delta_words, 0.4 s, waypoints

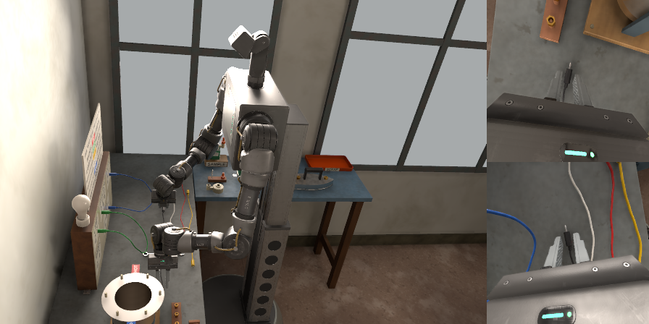R -231 1283 1616, -5 89 45, 99 0 12, 22. L -158 1284 1132, 8 92 -38, -98 1 -19, 22. Base. Camera 1317, 6 52 85, 99 -12 0

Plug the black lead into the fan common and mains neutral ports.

R left 1 down 16 near 1 tipaway 0 L left 2 down 16 ccw 1 B500500500
